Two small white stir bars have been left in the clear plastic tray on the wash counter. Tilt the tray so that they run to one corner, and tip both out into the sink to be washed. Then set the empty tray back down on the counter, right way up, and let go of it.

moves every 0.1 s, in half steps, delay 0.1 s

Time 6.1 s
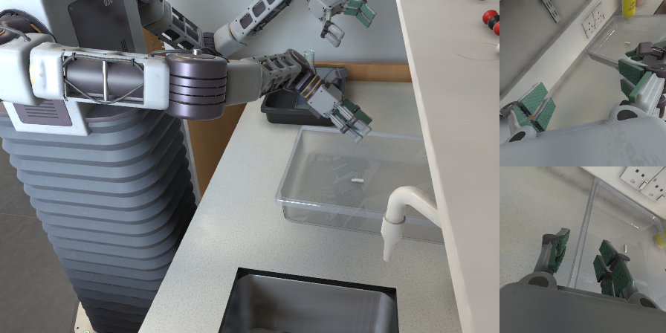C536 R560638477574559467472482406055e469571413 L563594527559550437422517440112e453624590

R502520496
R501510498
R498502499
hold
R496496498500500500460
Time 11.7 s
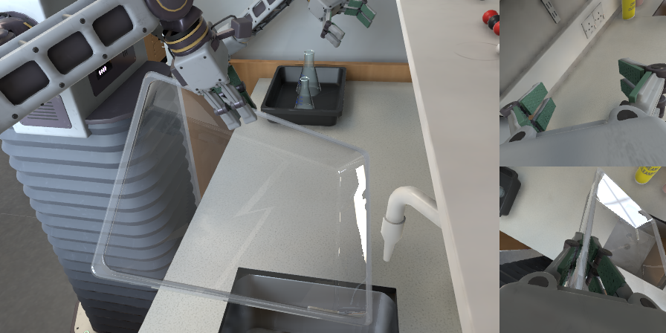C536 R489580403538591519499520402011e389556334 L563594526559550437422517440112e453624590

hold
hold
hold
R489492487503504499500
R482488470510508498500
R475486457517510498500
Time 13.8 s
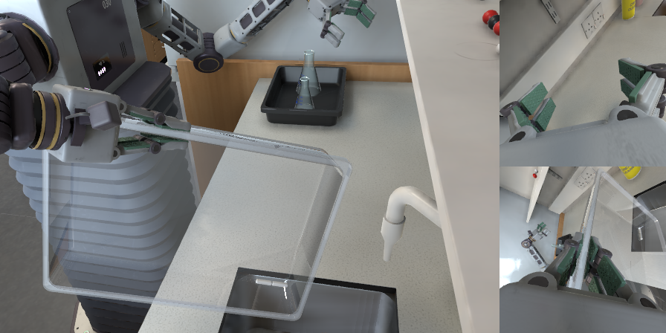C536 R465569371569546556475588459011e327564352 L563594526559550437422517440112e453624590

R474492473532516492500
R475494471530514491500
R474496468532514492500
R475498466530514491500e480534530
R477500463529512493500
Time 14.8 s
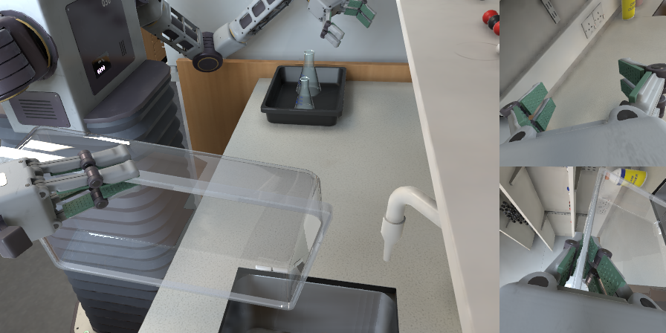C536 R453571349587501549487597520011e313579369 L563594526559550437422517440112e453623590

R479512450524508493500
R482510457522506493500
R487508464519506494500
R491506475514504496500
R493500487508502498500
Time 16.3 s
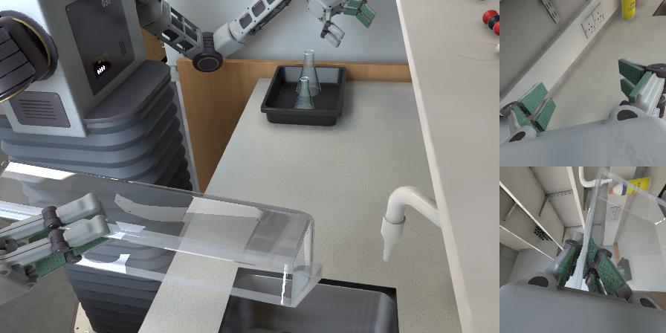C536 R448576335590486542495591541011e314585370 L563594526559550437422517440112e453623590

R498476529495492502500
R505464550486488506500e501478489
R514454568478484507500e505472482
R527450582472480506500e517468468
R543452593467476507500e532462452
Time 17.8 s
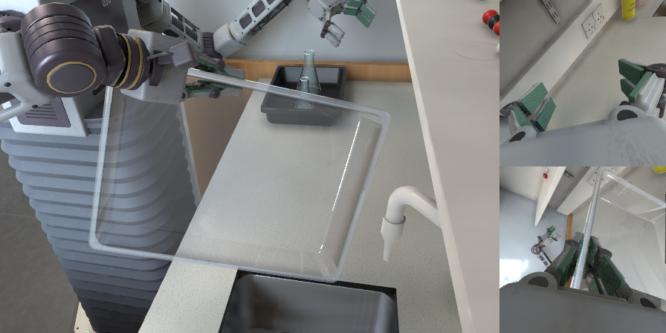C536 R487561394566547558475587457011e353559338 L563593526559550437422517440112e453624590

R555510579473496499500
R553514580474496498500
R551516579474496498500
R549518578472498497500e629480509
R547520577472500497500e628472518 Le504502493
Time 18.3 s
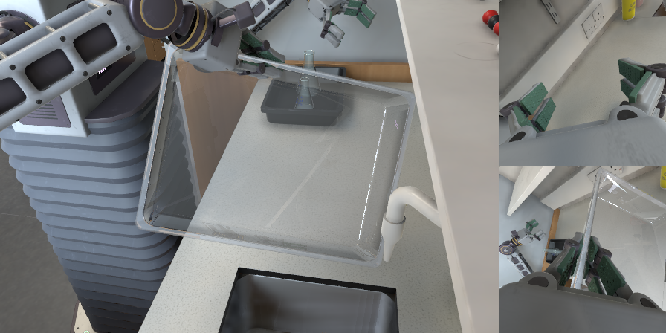C536 R504566418565561545478572434011e391555334 L563594526559550437422517440112e452623590

R546522579471500496500e626470531
R544532575470500497500
R546526576471500496500
R544532575471500496500
R540536573471500496500
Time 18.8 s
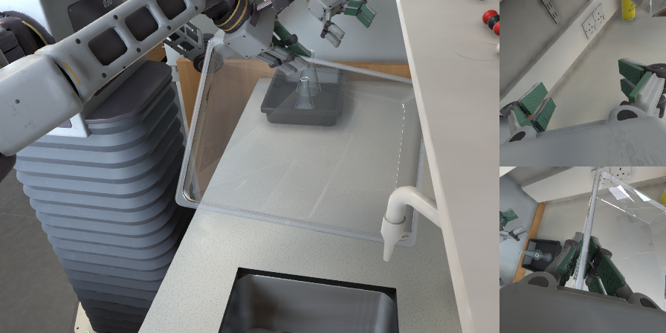C536 R517574440567569528479553418011e423549344 L563593526559549437422517440112e453624589

R539538571469502495500e608478578
R540540569467504494500e601476583
R538542565470504493500e593480593
R538546561469502495500e582480593 L497498501
R541550556468502497500e575476601
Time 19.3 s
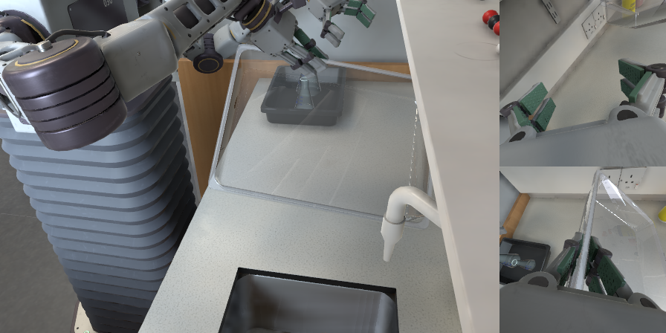C536 R527585458570571510479534408011e444546361 L563594526559549437422516440112e452624589

R543556552467504494500
R544562550465506493500
R548568541461506493500
R550572529458506494500
R549580519460506495500
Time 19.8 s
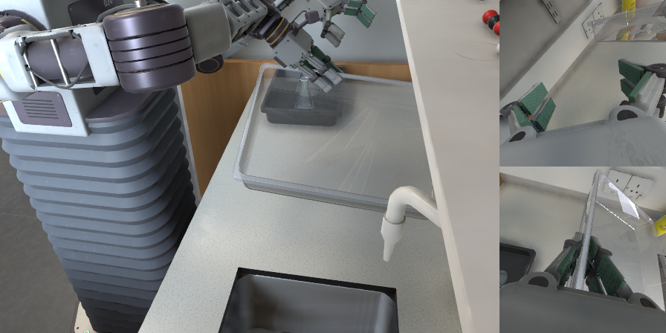C536 R540601474573567486476506403011e462545389 L563594527559549437422516440112e452624589

R543588514466506496500e531536605
R533590506477504497500
R522586501
R512578495
R505566491
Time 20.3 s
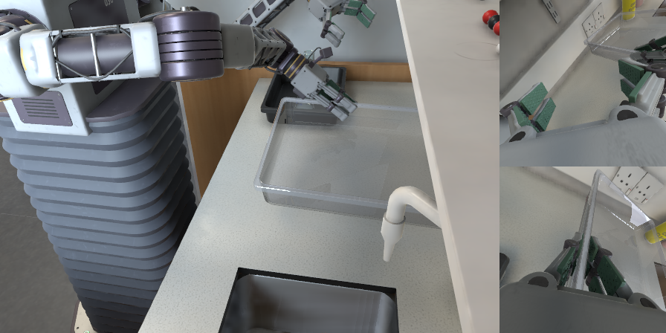C536 R551628480574560470472487405011e469558411 L563594527559549436422516440112e452624589

R501554489
R498544492
R499534493
R499526493
R497514494
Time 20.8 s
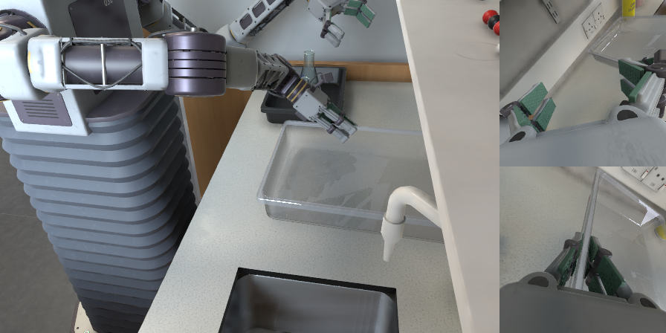C536 R551641479574559468472484405011e469565415 L563594527559549436422516440112e452624589

hold
R497496496
hold
R498496499497500501540
R498498499496500503540
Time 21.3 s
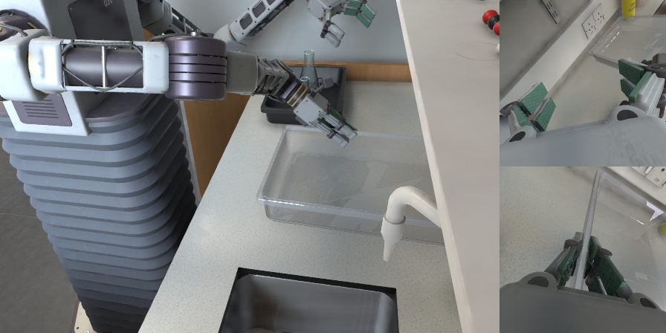C536 R551643479574559468472484405012e469565415 L563594527559549436422516440112e452624589

R496498498497500501540
R496496498500500500532
R496496498
hold
hold
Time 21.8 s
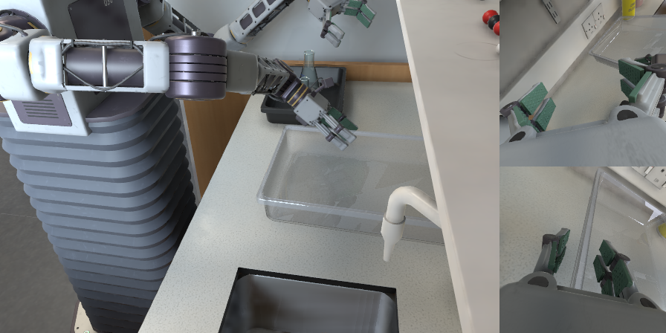C536 R551643479574559467472483406054e469565415 L563594527559549436422516440112e452624589

R490490502
R481478506
R475464509
R469452511e502470501
R464442513e500464500
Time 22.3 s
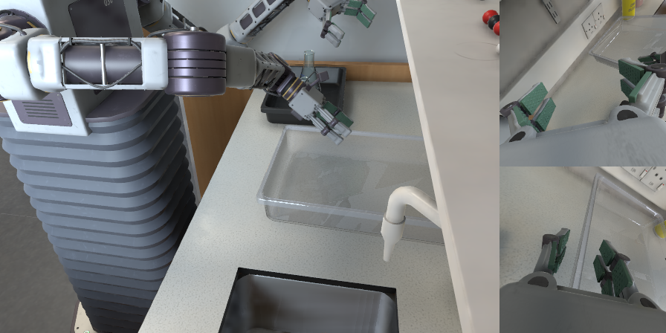C536 R548638481574559468472483405055e469563414 L563594527559549436422516440112e452624589

R464430513e499464497
R469428511e498468495
R476428507
R481440506
R486450504
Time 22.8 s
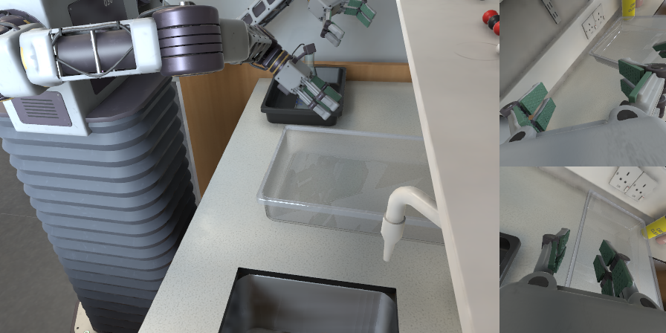C536 R539619484574559468472483405054e469551412 L563594527559549436422516440112e453624589

R490464502
hold
R496494498
hold
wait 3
R497496496
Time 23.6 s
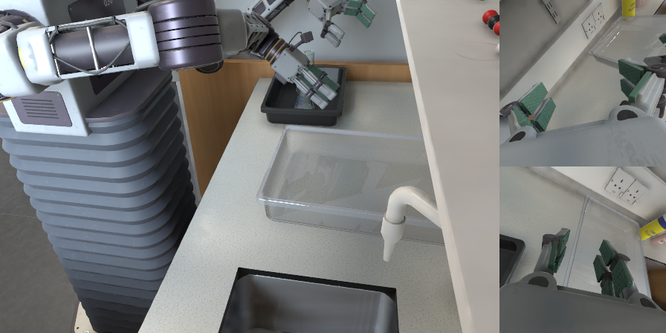C536 R538615485573559467472483406054e468549411 L563594527559549436422516440112e453624589

hold
hold
hold
hold
hold
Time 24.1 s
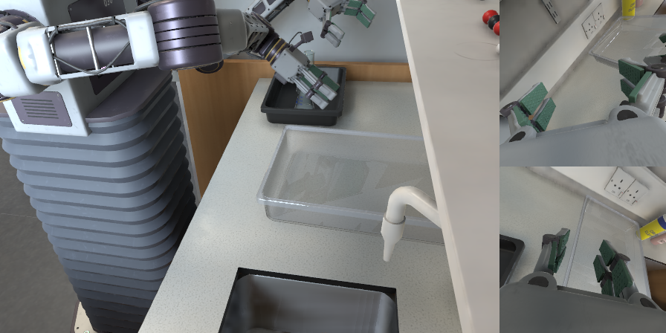C536 R538615484573559467472483406054e468549411 L563594527559549436422516440112e453624589

hold
hold
hold
hold
hold
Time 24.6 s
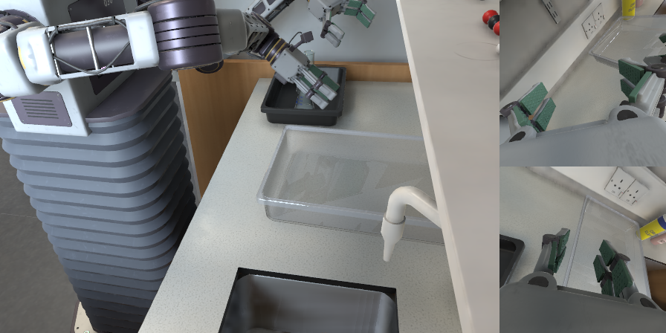C536 R538615484573559467472483406054e468549411 L563594527559549436422516440112e453624589

done
